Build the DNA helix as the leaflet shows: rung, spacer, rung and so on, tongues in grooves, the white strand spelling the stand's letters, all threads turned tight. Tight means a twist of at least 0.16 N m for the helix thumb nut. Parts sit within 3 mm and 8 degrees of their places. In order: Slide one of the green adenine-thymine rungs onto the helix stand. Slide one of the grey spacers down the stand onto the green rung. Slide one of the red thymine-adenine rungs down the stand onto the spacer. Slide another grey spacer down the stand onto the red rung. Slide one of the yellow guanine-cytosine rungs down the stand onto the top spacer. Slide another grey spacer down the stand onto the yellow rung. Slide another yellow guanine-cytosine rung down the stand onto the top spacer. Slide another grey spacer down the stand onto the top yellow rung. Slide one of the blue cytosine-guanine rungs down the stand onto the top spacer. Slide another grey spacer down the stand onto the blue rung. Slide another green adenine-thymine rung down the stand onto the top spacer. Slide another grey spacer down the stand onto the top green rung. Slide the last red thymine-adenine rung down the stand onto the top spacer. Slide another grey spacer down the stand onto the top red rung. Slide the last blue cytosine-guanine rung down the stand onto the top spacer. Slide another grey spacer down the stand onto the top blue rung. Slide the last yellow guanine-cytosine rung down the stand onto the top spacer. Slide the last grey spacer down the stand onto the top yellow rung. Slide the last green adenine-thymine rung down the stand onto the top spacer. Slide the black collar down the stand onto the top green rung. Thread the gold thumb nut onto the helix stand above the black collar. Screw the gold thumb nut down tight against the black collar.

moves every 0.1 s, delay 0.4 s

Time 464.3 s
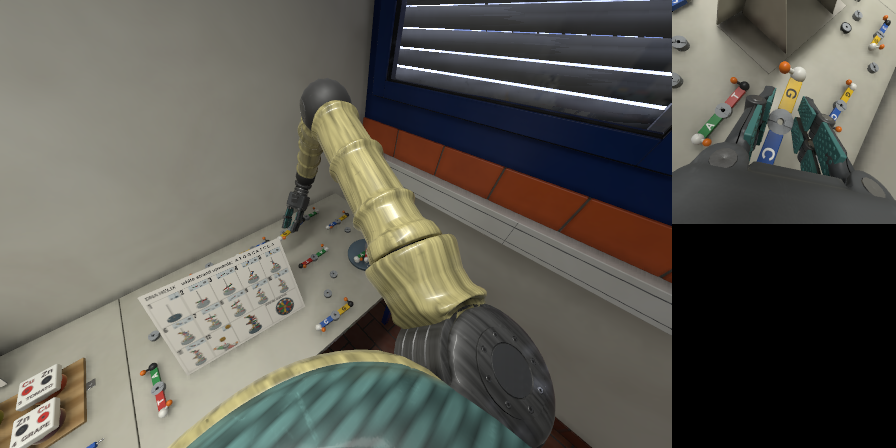C543 R452671431471577443410500545033e493540387 E458543

R542464495499484500500e511473490
R543466495499484500500
R544467495500484499500
R545469494500485499500
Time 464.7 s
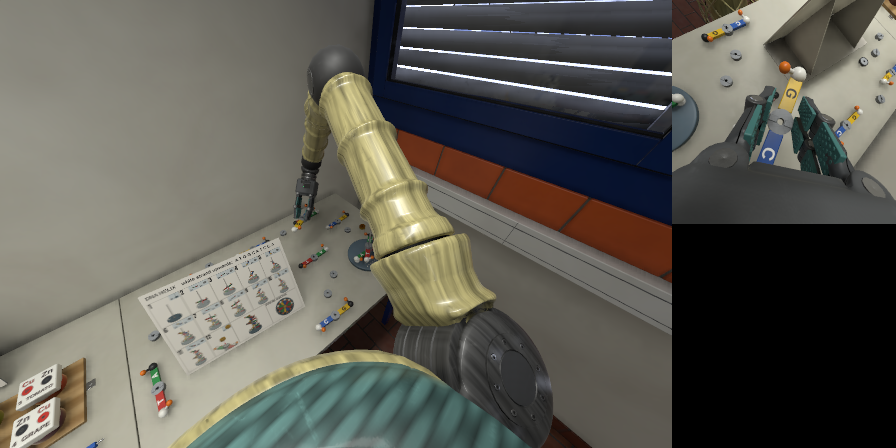C543 R467654429484577438403500524033e499525383 E458543

R546471494500485499500
R547473495500484499500
R549474495499484499500
R550477494499485499500
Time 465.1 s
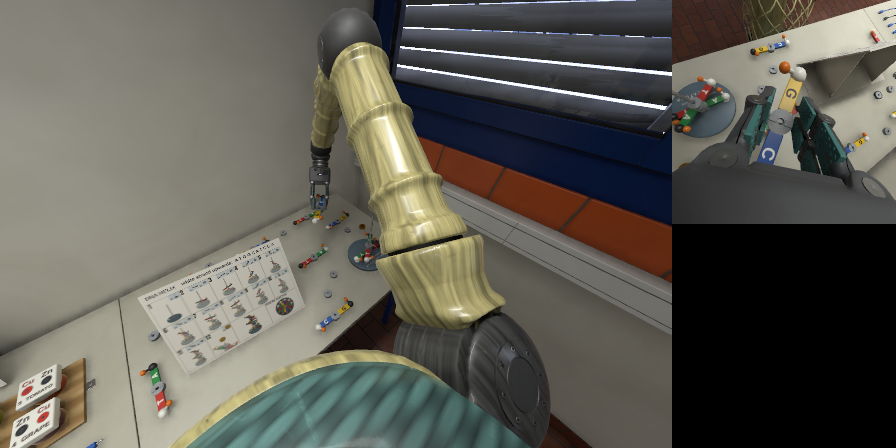C543 R489638426500577436400499499033e507510377 E458543

R551480494500485499500
R552484494500484499500
R551489494500484499500
R545497495500487499500
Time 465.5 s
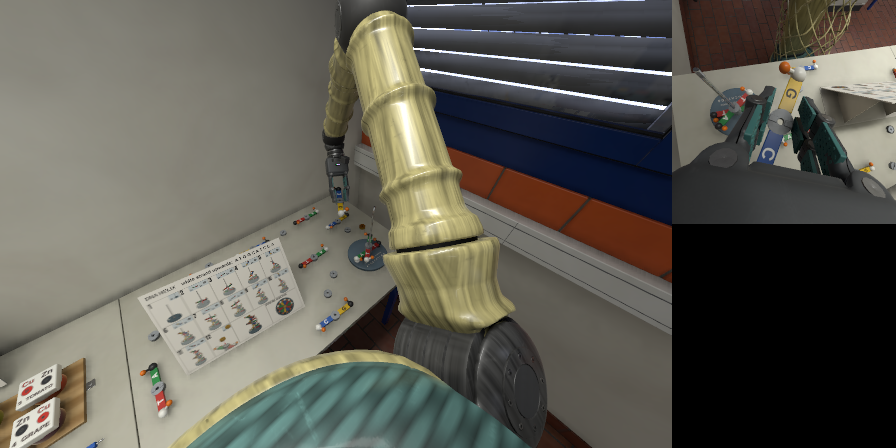C543 R510627424514577438403499477033e515500372 E458543

R536504496500490499500
R523509497500493499500
R512510499
R505508499
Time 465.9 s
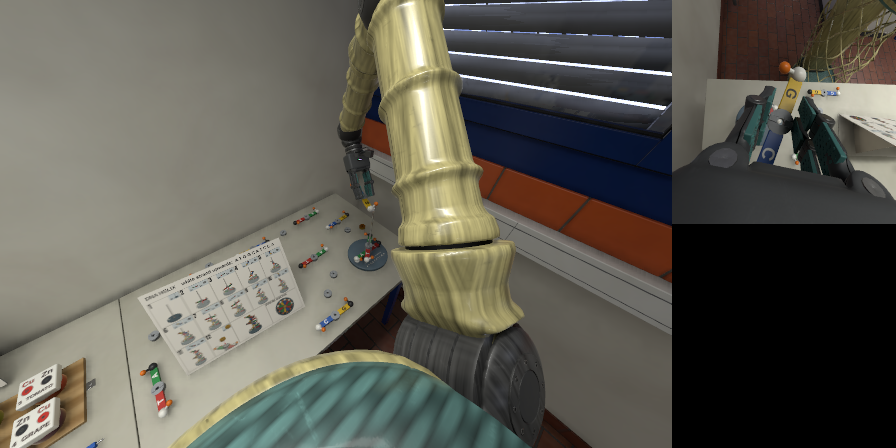C543 R531623422527577442410499457033e523494369 E458543

R502505499
R501503499
hold
hold
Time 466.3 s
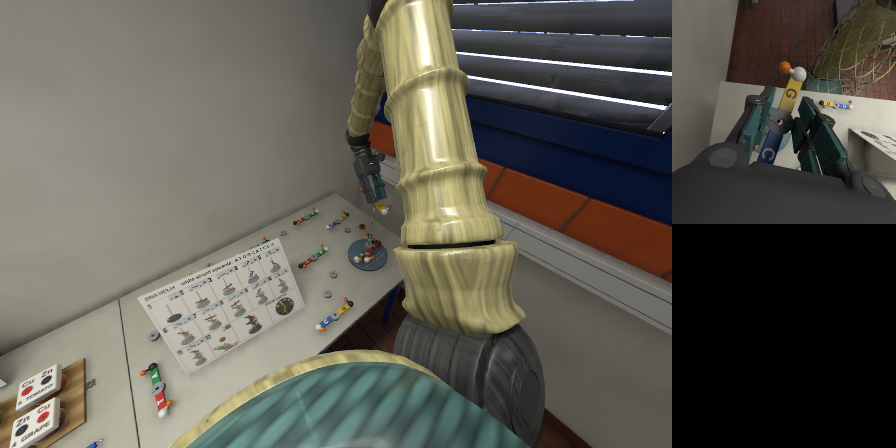C543 R538626421531577444412500452033e524494369 E458543

hold
R500500499
hold
hold
hold
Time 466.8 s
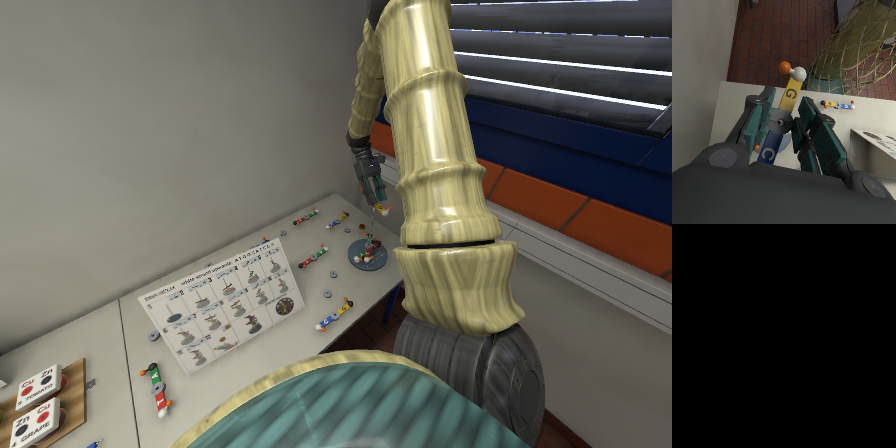C543 R538628421531577444412500452033e524495370 E458543

hold
R499501497
R499503496
R499504498
R500505500
R500505500
R500505499
R499504499
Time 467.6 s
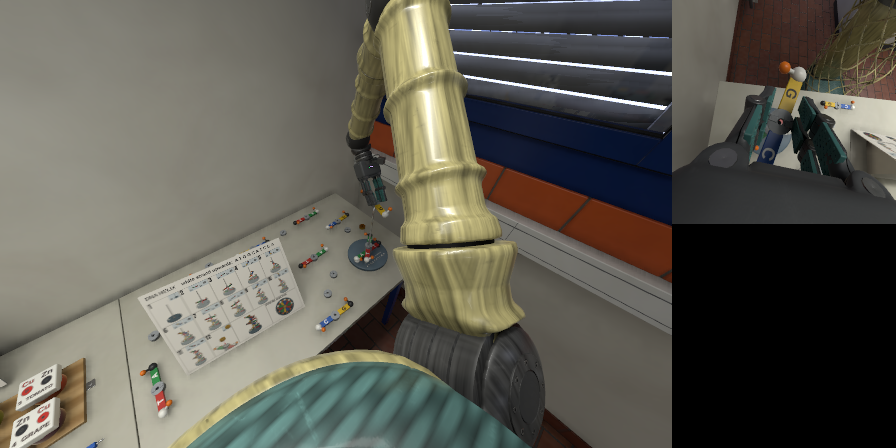C543 R538629420531577444412500452033e524496370 E458543

hold
hold
R500500499
R500503499
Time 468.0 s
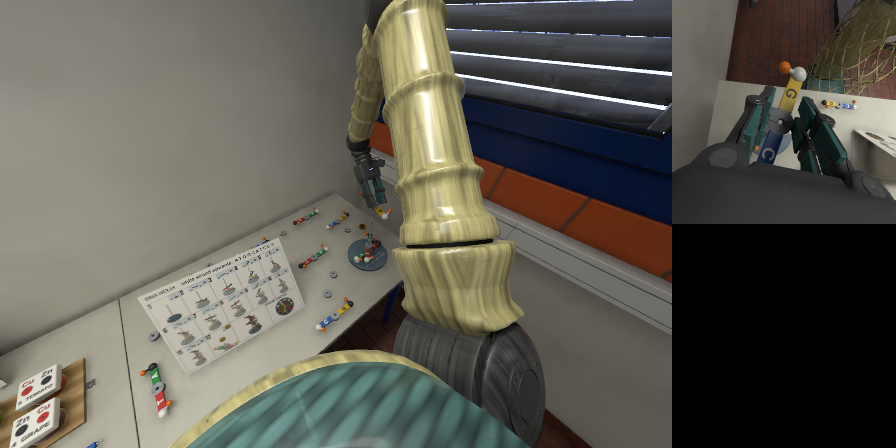C543 R538631420531577444412500452033e524497371 E458543

R500506499
R499508500
R499509500
R500512499
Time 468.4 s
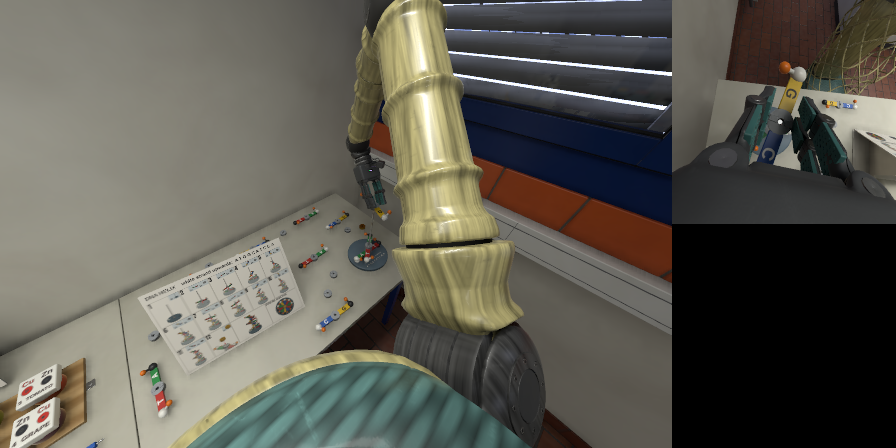C543 R538632420531577444412500452033e524498372 E458543

R500516499
R499522499
R499528500
R500532500
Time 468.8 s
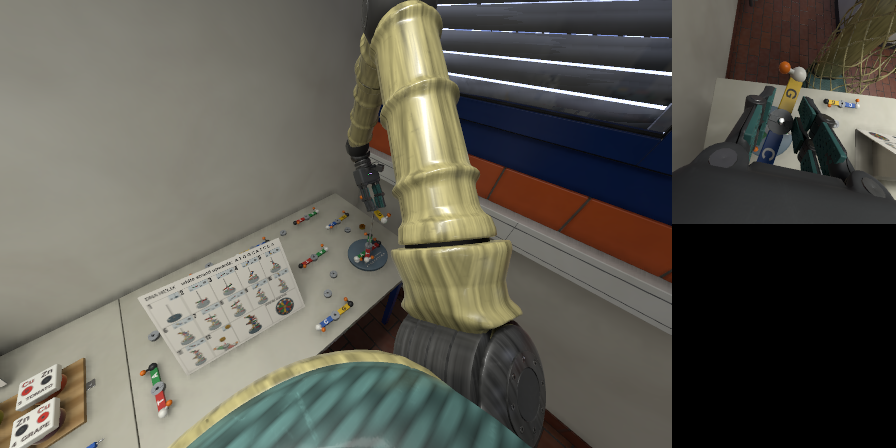C543 R538637420531577444412500452033e523500374 E458543

R500534500
R499534499
R499534499
R500535500
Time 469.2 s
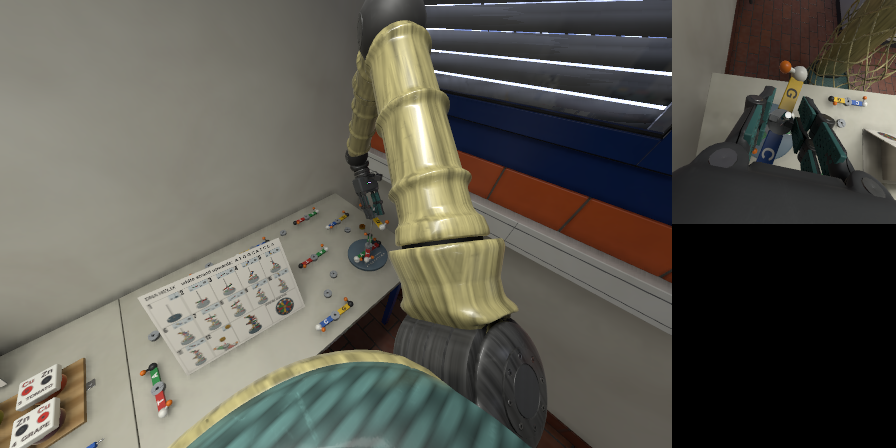C543 R538647420531576443413500452033e522506378 E458543

R500535500
R499535499
R499533499
R499528499
